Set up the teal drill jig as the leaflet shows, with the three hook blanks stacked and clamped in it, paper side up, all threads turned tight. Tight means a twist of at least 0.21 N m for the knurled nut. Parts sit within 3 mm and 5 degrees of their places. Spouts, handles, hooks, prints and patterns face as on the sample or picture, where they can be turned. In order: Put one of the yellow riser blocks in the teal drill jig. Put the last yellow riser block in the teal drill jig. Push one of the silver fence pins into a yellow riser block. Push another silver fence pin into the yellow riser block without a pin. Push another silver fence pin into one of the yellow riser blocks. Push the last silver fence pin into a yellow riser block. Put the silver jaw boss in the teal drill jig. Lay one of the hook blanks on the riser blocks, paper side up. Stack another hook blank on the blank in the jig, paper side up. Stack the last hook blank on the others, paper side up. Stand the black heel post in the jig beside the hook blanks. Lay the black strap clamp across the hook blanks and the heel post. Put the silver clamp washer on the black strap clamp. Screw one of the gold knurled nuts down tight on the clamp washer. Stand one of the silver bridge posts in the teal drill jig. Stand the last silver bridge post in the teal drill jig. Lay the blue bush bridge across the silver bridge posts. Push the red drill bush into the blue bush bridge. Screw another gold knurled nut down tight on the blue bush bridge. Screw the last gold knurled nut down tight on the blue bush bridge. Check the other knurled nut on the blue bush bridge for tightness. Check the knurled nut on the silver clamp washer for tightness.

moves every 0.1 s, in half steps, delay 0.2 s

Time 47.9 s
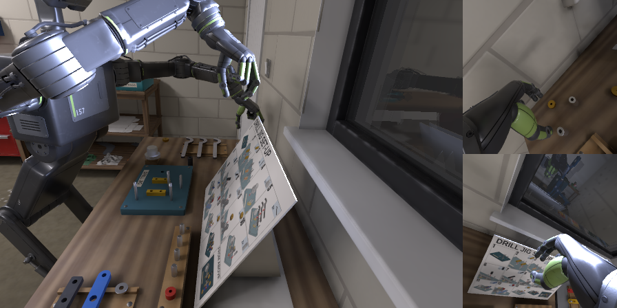C525 R500531404500600500597500477029t515525624i524569625m506569625r490540566l479539560e425516362 L519589509500600500403500522065t515493624i524414626m506413626r490460566l479461560e439540567

B483480522
B474469534
B467461542
B463456547
B462455548
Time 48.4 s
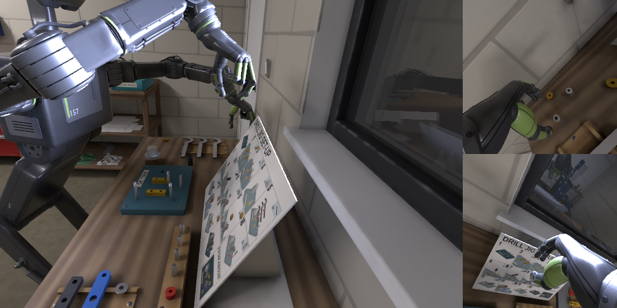C525 R496532407500600500599500483029t515525624i524569625m506569625r490540566l479539560e422516359 L509589513499600500401499516065t515493624i524414626m506413626r490460566l479461560e424540566

B463456547
B467461542
B474469534
B482478524
B491489512
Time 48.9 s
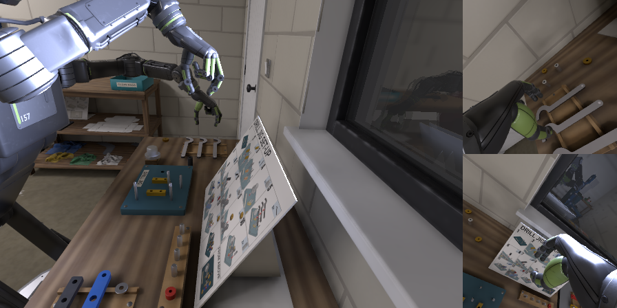C525 R478531410500600500600500500029t515525624i524569625m506569625r490540566l479539560e415516352 L472588516500600500400500499065t515493624i524414626m506413626r490460566l479461560e381540555

hold
hold
hold
hold
hold
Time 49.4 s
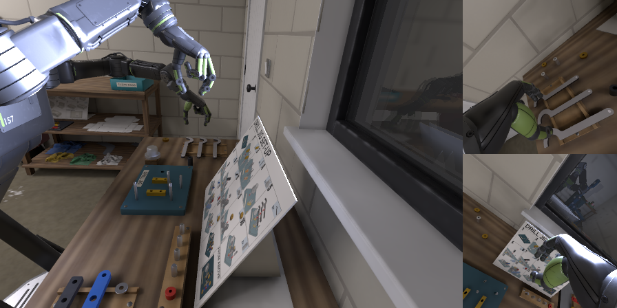C525 R475531411500600500600500505029t515525624i524569625m506569625r490540566l479539560e414516350 L464589517500600500400500495065t515493624i524414626m506413626r490460566l479461560e371540551

hold
hold
hold
hold
R497504492t500503500i500497500m500498500 Lt500498500i500502500m500502500
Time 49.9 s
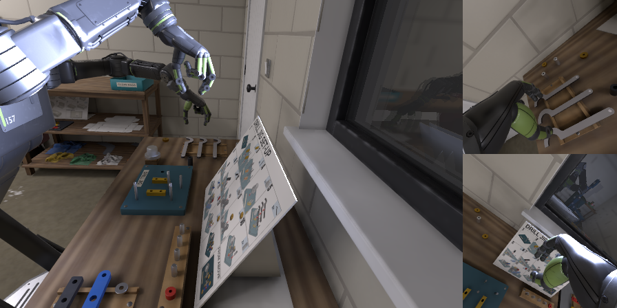C525 R474531411500600500600500505029t515525624i524569625m506569625r490540566l479539560e414516350 L464588517500600500400500495065t515493624i524414626m506413626r490460566l479461560e370540551

R495512485t500504499i500498499r500500499 L497496497t500488500i500511500m500512500
R493534479500504500500t501513497i499494498m500494498r500500498l500500498 Li500511500
R492558477500508500500t500504499i500498499m500498499r500500499l501500500 Lt500489500i500512500m500513500
R493580468500512500500t501509498i499495500m500496499r500500498l500500498 Lt500490500i500506500m500506500
R493590460500518500500t499495502i501501501m500501501r500500501l500500501 Lt500492500i500506500m500506500
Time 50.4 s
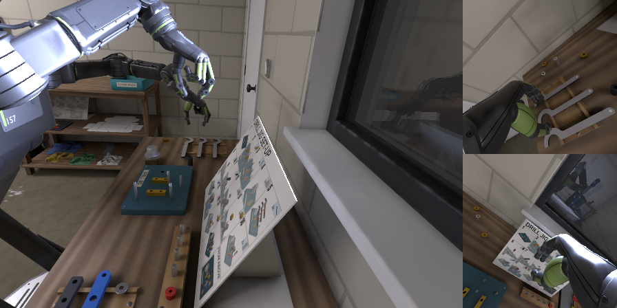C525 R474537408500600500600500503017t516533623i523564624m506565624r490540565l479539559e414520345 L464588517500600500400500495044t515483625i524424626m506424626r490460566l479461560e370540551

R495590449500518500500t500501500i500501500m500498500r499500500l500500501 Lt500497500i500504500m500504500
R496584440500516500500t499494502i501503501m500501501r500500502 Lt500498499m500503499
R496582434500514500500m500501501r500500501 Lt501492498i499506499m500505498r500500498l500500499
R496580434501512502500 Lt500499500i500501500m501500500r500499500l500501500
R499580435501510502500 Lr500500501l500500501
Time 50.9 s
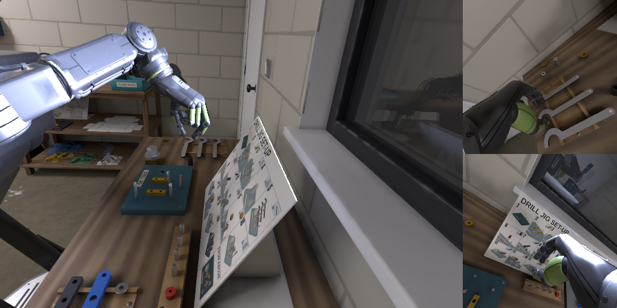C525 R473560396501600500599499488018t515531624i524565625m506564625r490540566l479539559e410533332 L464589517500600500400500495027t515474624i524432626m506433625r490460566l479461560e370540551

R500582437500508500500 Lm500498501r500500501l500500501
R499586441500506500500 Li500499500
R498586450500504500500
R499578465
R497564480
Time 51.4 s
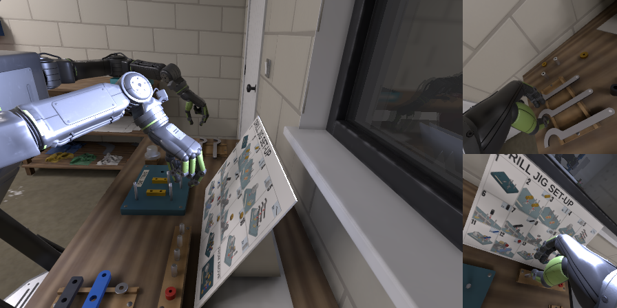C525 R473581381500600500598500481021t515529625i524565626m506565625r490540566l479539560e404541323 L464588517500600500400500495026t515473624i524433626m506432626r490460566l479461560e370540551

R497542491
R499520496
hold
R498500501
hold
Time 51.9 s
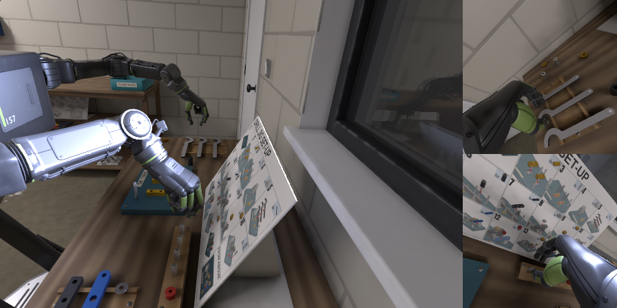C525 R474596376500600500598500480021t515529625i524565626m506565625r490540566l479539560e401548320 L464589517500600500400500495026t515474624i524433626m506432626r490460566l479461560e370540551

R497498499
hold
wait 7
R496502495
R496510493
R493522492
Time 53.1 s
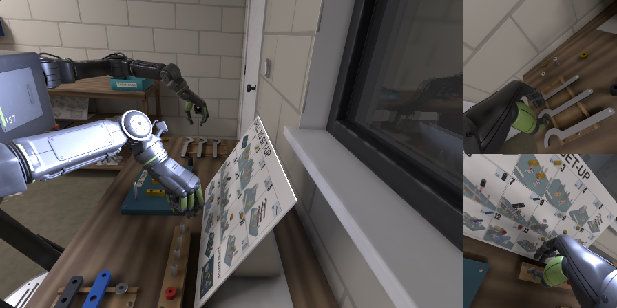C525 R473596376500600500598500480021t515529625i524565626m506565625r490540566l479539560e401548319 L464589517500600500400500495026t515474624i524433626m506432626r490460566l479461560e370540551

R490532491
R491532492
R496526495
R497518499
R497510499
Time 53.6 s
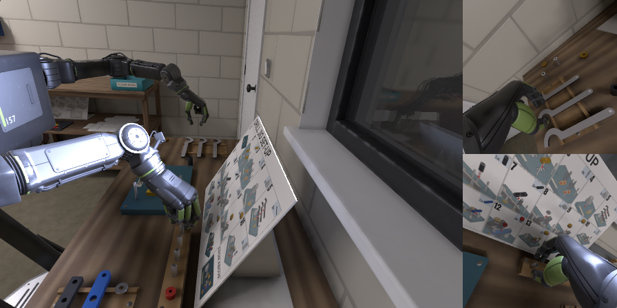C525 R472603374500600500598500480021t515529625i524565626m506565625r490540566l479539560e400551318 L464588517500600500400500495026t515474624i524433626m506432626r490460566l479461560e370540551

hold
hold
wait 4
R500498500t500506500i500494500m500495500
hold
R498498501t500506500i500494500m500495500
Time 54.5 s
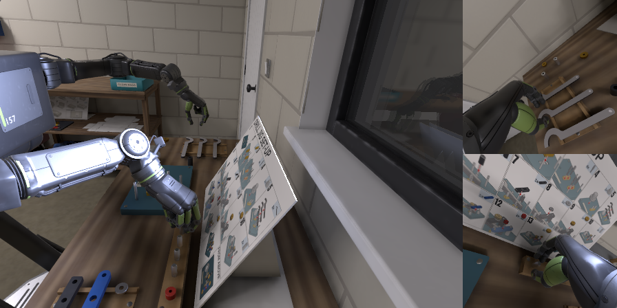C525 R472605374500600500598500480019t515530625i524564626m506564626r490540566l479539560e400552318 L464588517500600500400500495026t515474624i524433626m506432626r490460566l479461560e370540551

Rt500505500i500494500m500495500
Rt500505500i500494500m500495500
R497496499t500502500i499493500m500499500
R497490499t500503499i499498499m500498499
R497482499t501508497i499497498m500496498r500500498l500500499
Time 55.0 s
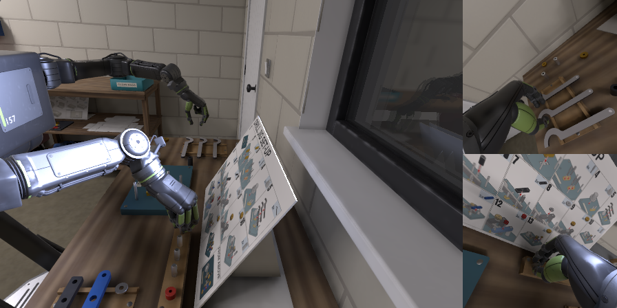C525 R472605374500600500598500480005t515536625i524555626m506558626r490540566l479539560e400552318 L464588517500600500400500495026t515474624i524433626m506432626r490460566l479461560e370540551

R500474500t501510496m500495497r500500497l500500497
R500468500t501510497i499497499m500494498r500500497l501500497
R496464501t500508498i499496499m500494498r500500497
R492464507r500500497l501501498
R479466530499496498500r500500497l500500498
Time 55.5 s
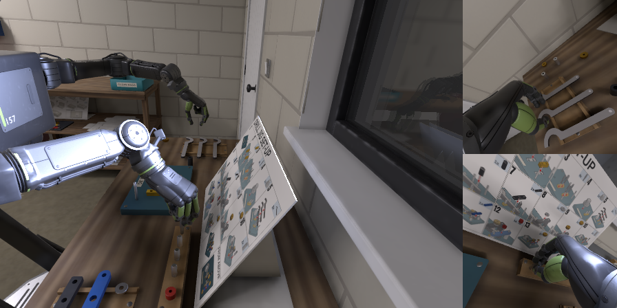C525 R472600374500600500598500480003t515538624i524555626m506558626r490540563l479539557e400550318 L464588517500600500400500495026t515474624i524433626m506432626r490460566l479461560e370540551

R464468555500494500500
R448472571500488500500t500509497r500500497l500500498
R436478579500484500500
R430488581500482500500
R428494581500480500500r500501499l500501498
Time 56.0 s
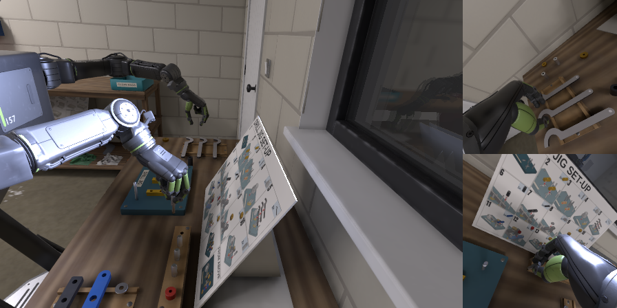C525 R464592387501600500599499487003t515538625i524554626m507557626r490540559l479540554e403547321 L464589517500600500400500495026t515474624i524433626m506432626r490460566l479461560e370540551

R434500586500482500500
R442502590501484502500
R451506593501488502500i499497499m499494497r499501499l500501499
R458508594500492500500
R467510589500494500500
